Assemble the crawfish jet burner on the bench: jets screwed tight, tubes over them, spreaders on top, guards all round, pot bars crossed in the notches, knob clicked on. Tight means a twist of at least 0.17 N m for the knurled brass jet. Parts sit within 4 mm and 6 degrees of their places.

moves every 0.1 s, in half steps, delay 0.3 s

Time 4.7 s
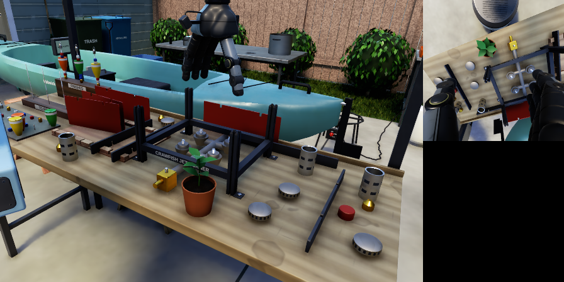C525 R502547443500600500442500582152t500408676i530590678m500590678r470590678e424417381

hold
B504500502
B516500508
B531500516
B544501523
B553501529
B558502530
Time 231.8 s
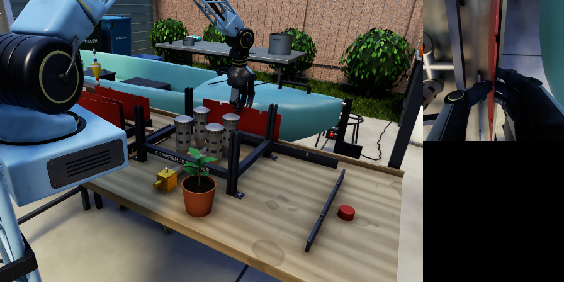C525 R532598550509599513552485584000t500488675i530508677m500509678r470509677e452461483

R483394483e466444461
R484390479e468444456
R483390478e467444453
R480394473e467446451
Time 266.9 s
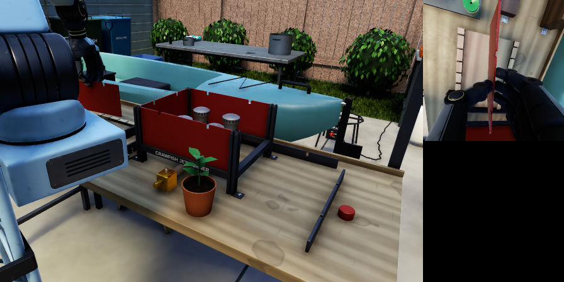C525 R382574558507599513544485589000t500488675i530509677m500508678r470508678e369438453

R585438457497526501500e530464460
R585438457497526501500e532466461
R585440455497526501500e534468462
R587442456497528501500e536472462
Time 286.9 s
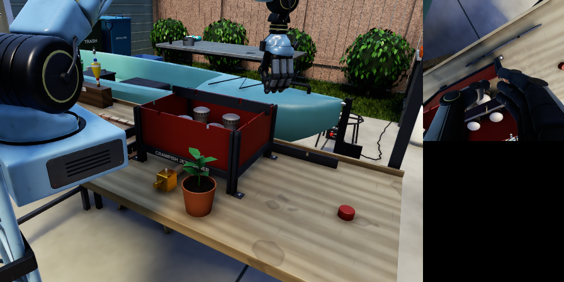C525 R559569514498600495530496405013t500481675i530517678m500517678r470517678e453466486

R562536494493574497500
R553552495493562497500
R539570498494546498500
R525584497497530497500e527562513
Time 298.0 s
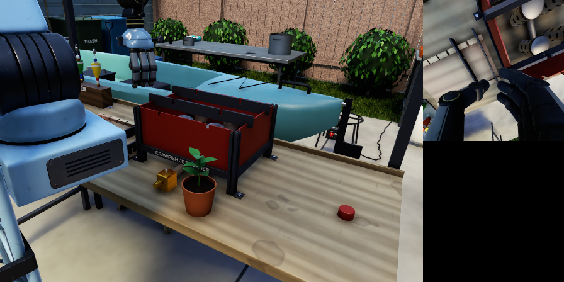C525 R432573526507599492561490422016t500479676i530519678m500519678r470519678e365441455

R458592527500478500500
R460594526500480500500
R464590521500480500500
R469586520502482501500
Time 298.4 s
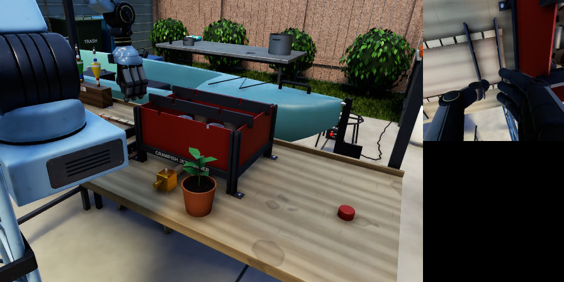C525 R423589531509599492574488434016t500479676i530519678m500519678r470519678e361452464

R477572515502486501500
R483558511502492501500
R489538506503494499500
R495524502e493518508
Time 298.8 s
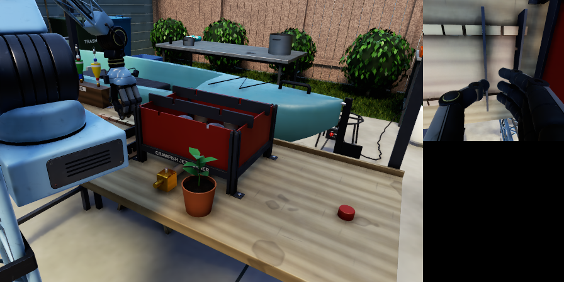C525 R415609536510599493583488445016t500479676i530519678m500519678r470519678e359462472

R500510500500500500500
hold
hold
hold
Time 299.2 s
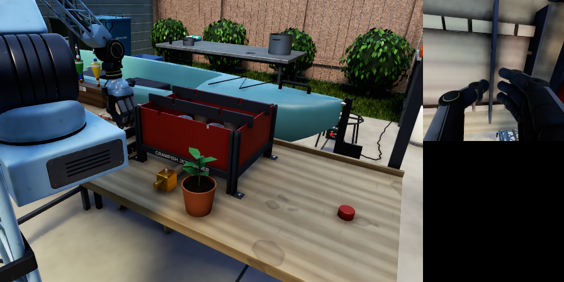C525 R413617537511599493585487448016t500479676i530519678m500519678r470519678e357466474

R501504498
R500510500
R500520500
R500528500t500501500i500499500m500499500r500498500
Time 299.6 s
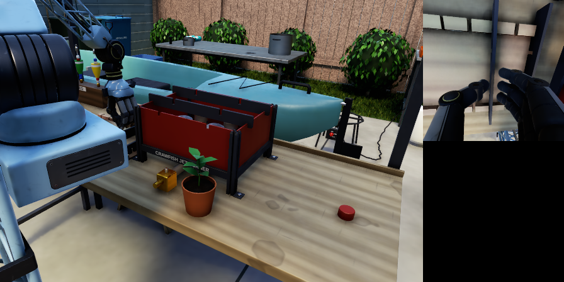C525 R413617537511599493584487448016t500479676i530519678m500519678r470519678e358466475

R501530498t500504500i500496500m500496500r500495500
R501526498r500495500
R500518500t500504501i500496501m500496501r500495500
R500510500t500504500i500496500m500496500r500495499
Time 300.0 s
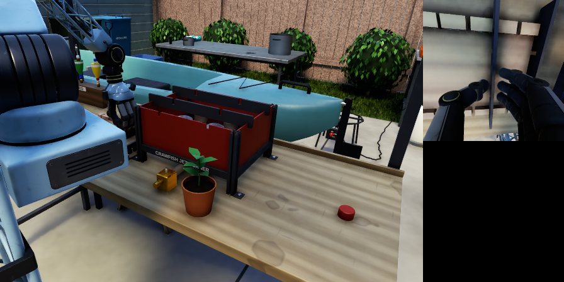C525 R413622537511599493584487448014t500480675i530518678m500517678r470517678e358469477

Rt500505500i500495500m500495500r500499500
Rt500505500i500495500m500495500
Rt500501500i500499500m500499500r500499500
Rt500511495i500495497m500494497r500493497
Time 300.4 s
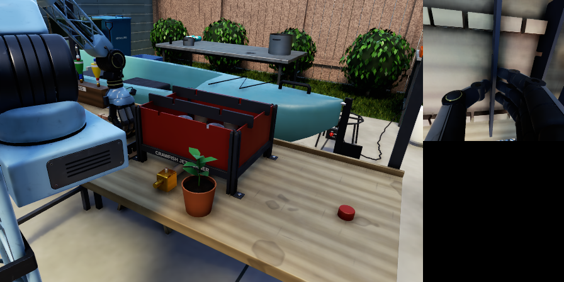C525 R413625537511599493584487448005t500484676i530513678m500513678r470513678e358471478

Rt500521489i500489495m500489495r500487495
Rt500528484i500484493m500484493r500484493
Ri500485493m500485493
Rt500527485i500485493m500484493
hold
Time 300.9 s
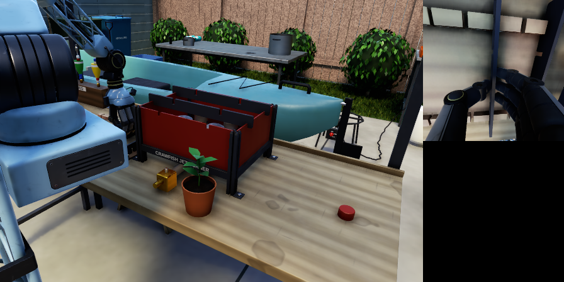C525 R413625537511599493584487448001t500487675i530511678m500511678r470511677e358471479

R500494500
R500486500
R501470498
R503454497
R508434495
R517418494e498456465
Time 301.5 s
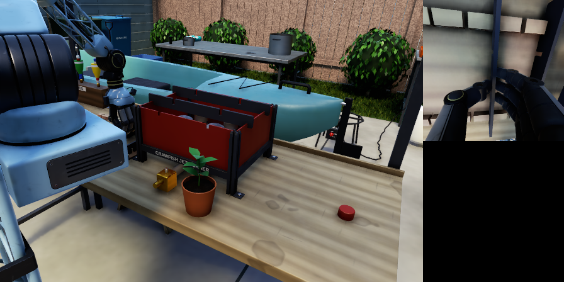C525 R413622537511599493584487448001t500487675i530511678m500511678r470511677e358469477

R524406492e503452463
R532402489
R540400485
R547400484
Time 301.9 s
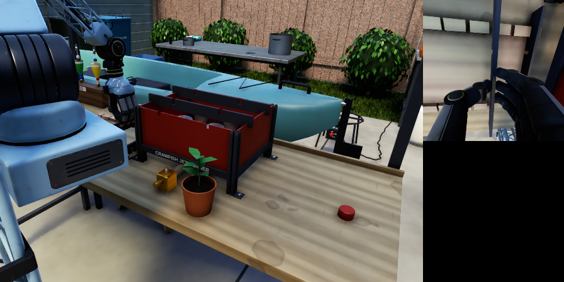C525 R416609536511599494584488448001t500487675i530511678m500511678r470511677e359459470

R549402484
R551404485
R556408483e526458465
R561412480e527462468
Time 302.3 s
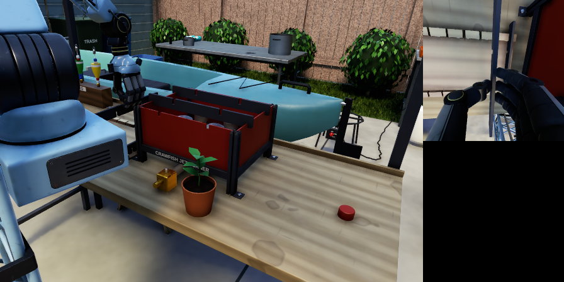C525 R424588533511599494584488448001t500487675i530511678m500511678r470511677e365446461

R569422477e533464474
R576432473e539468481
R586448471
R592462471
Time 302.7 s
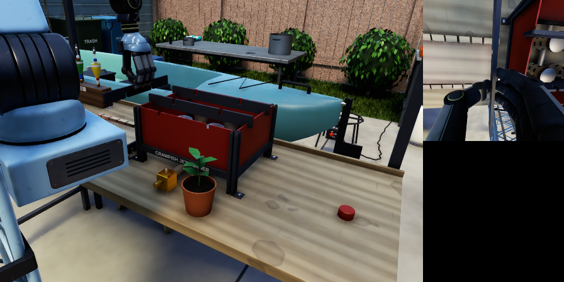C525 R439566529511599494584488448001t500487675i530511677m500511678r470511677e372437454

R598478469
R598490467
R591502468500500500500
R578512474
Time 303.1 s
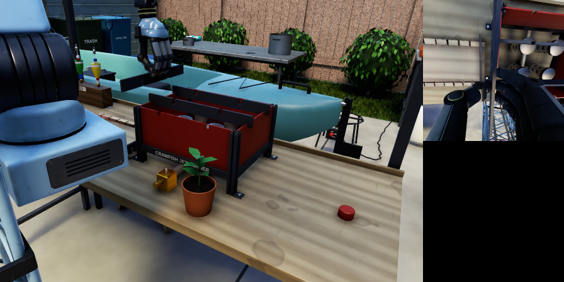C525 R458558522511599493584487448001t500487675i530511677m500511678r470511677e382432453

R559518480
R540520485e517512522
R523518491
R510514497
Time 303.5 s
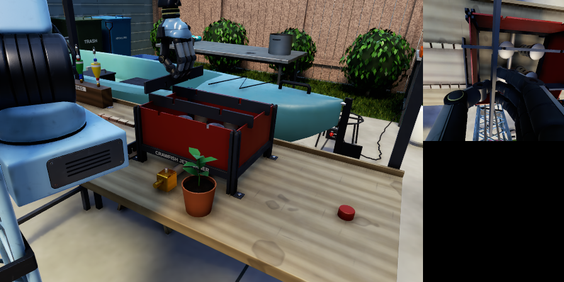C525 R474560517510599493584488448001t500487675i530511677m500511678r470511677e392432457

R503506499
hold
hold
R498500499
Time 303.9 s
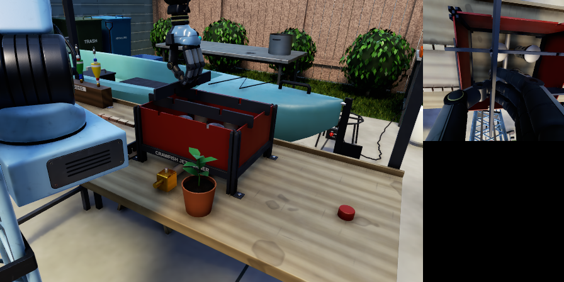C525 R479565515510599493584488448001t500487675i530511677m500511678r470511677e393434460

R500506500
R500512500
R498516499
R499518497
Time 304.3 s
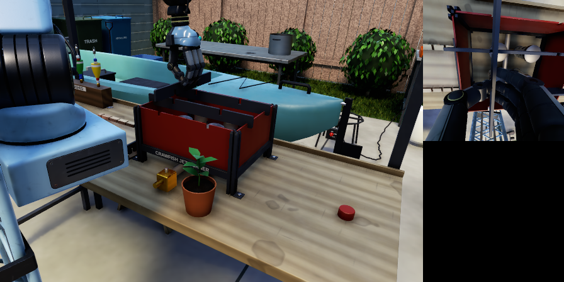C525 R478566515511599493584487448001t500487675i530511677m500511678r470511677e393435460

R499518497
R501518498
R500518500
R500518500
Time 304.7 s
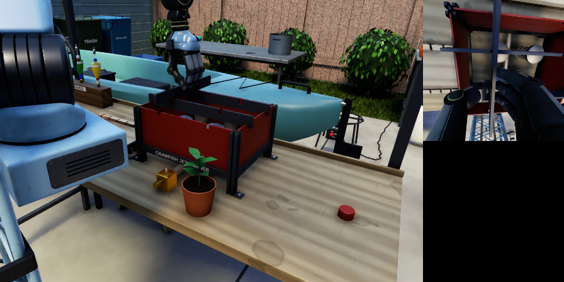C525 R478569515511599493584487448001t500487675i530511677m500511678r470511677e394436462

R500516500
R501516498
R501514498
R500510500
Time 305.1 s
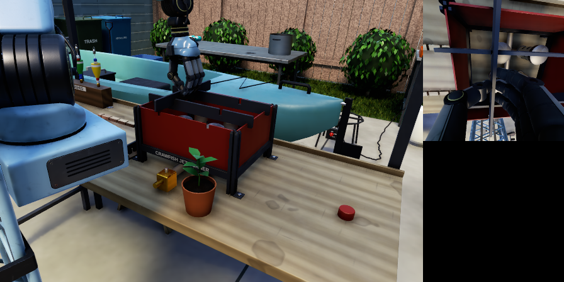C525 R478574515510599493584487448001t500487675i530511677m500511678r470511677e394438465

R500504500
hold
hold
R500502500t500521490i500489496m500488495r500488496
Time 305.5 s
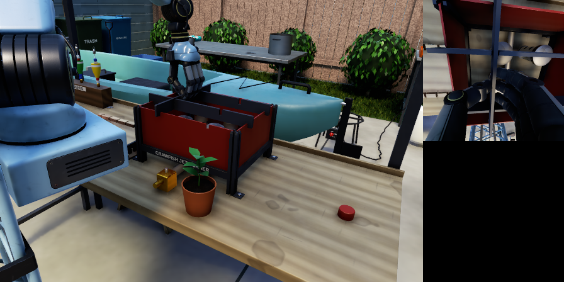C525 R478578515511599493584487448001t500487675i530511677m500511678r470511677e395439466

Rt500507497i500496498m500496498r500496498
Rt500499500i500501500m500501500r500501500
hold
Rt500499500r500501500
R498502499i500501500m500501500
Rt500497500i500503500m500503500r500503500
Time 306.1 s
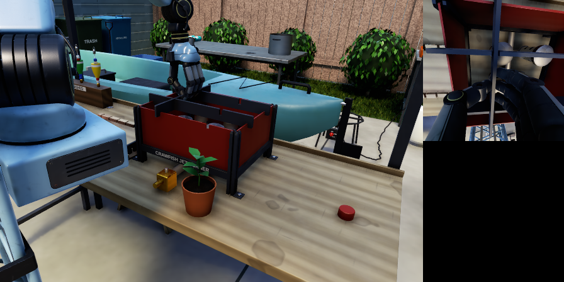C525 R478578515510599493584487448004t500485676i530513678m500513678r470513678e395439467

R498500499498500499500t500499500i500501500m500501500r500501500
R501492498t500496500i500504500m500505500r500504500
R500480500t500496500i500504500r500504500
R496468500t500496500
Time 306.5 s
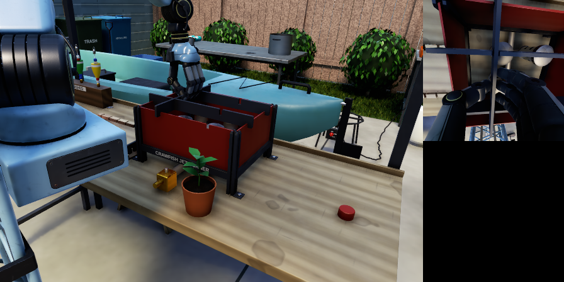C525 R478578515511599492584487448008t500483676i530515678m500515678r470515678e395439467

R487462501499500497500t500499500i500501500m500499500r500500501
R468458505498500495500i500499500m500499500r500499500e458492475
R452460507495500492500r500499500
R433472513494500489500
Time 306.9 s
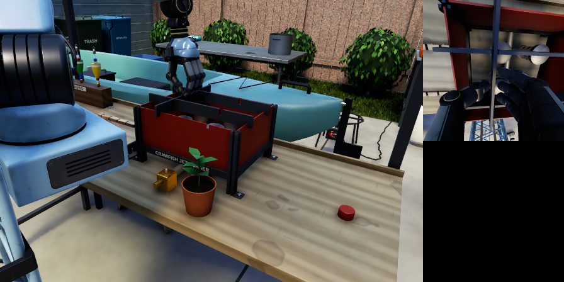C525 R477572515512599492584486448015t500480676i530519678m500519678r470519678e393437463

R417484515490500486500
R406496518489500483500
R399506519489500483500
R405518519489500485500
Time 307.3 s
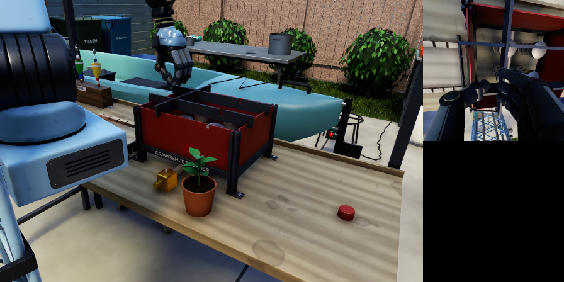C525 R461565518521597487582476449014t500480676i530517678m500518678r470518678e378438458

R416530517490500486500
R435546514492500488500e429558512
R450562509495500492500e445558520
R470580506497500497500e467554530
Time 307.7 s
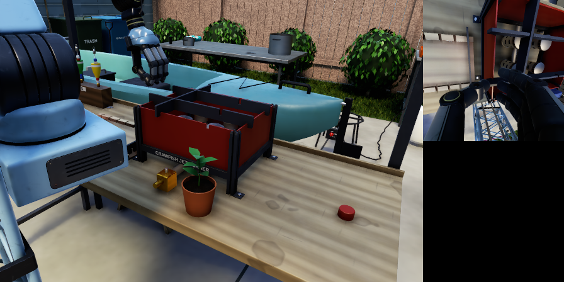C525 R443568522531593481579464451014t500480676i530517678m500518678r470518678e358447456

R486592503
R496598500500500500500
R498600499
R500598500
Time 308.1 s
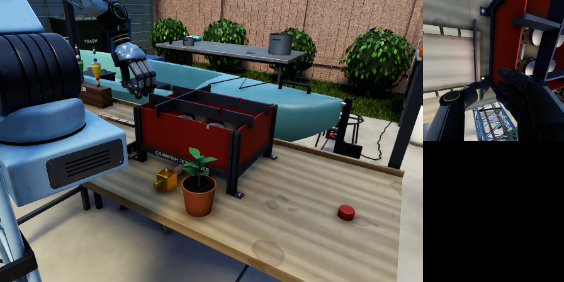C525 R436588524535591478578459452014t500480676i530517678m500518678r470518678e349460463

R500590500
R501576498
R501560498
R500540500
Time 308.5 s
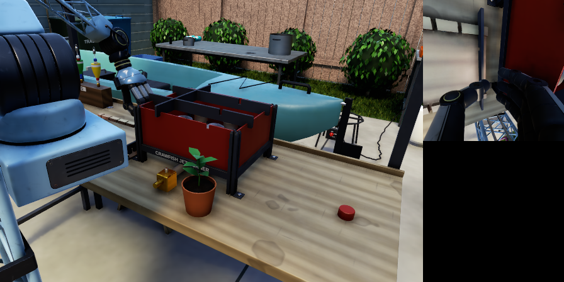C525 R436606524535591478577459452014t500480676i530517678m500518678r470518678e349471472

R500524500
R500510500
hold
R501500498
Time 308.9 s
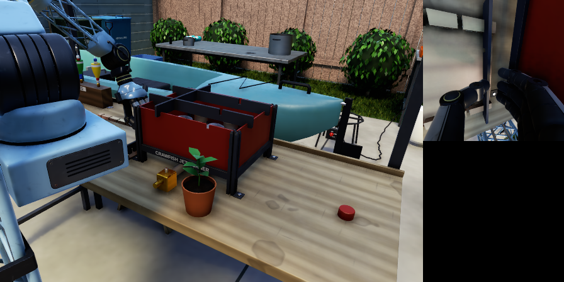C525 R436616523535591478577459452014t500480676i530517678m500518678r470518678e349477476

hold
hold
hold
R500504500
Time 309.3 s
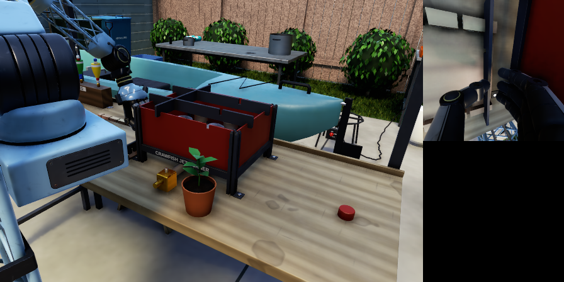C525 R436617523535591478578459452014t500480676i530517678m500518678r470518678e350477476

R500510500
R500520500
R500528500t500501500i500499500m500498500r500498500
R500530500t500504500i500495500m500495500r500495500
R500526500t500504500m500495500e495522509
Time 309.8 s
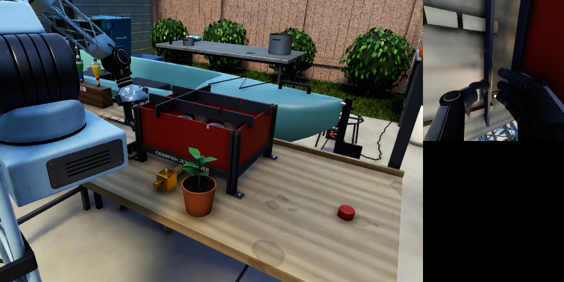C525 R436619523535591478578459452014t500480676i530517678m500518678r470518678e350478477

R500518500t500504500i500495500m500495500r500495500e492514503
R500510500t500504500i500500501m500499500r500499500
Rt500504499i500497499m500497499r500497499
Rt500514494i500491496m500491496r500491496
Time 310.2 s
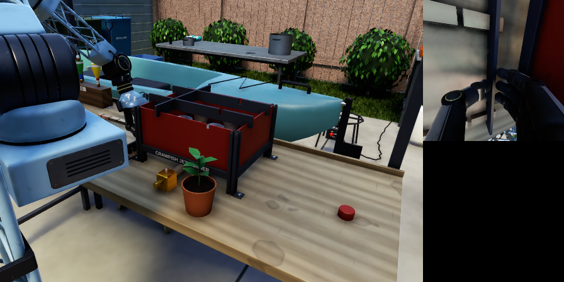C525 R436624523535591478578459452006t500484675i530514678m500514678r470514678e349482480

Rt500523488i500485493m500484493r500485493
Rt500525486i500484493m500484493r500484493
R501502498t500526486
Rm500485494
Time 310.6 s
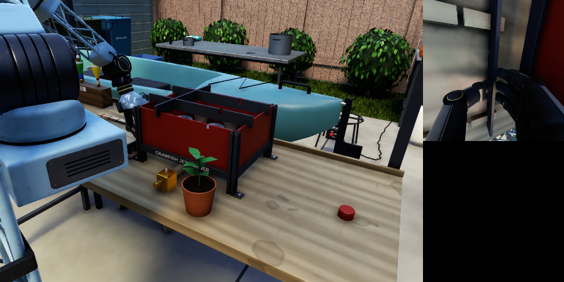C525 R435625524535591478578459452002t500487675i530512677m500512677r470512677e349483480

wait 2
R501498498
R501490498
R503472499
R503452499
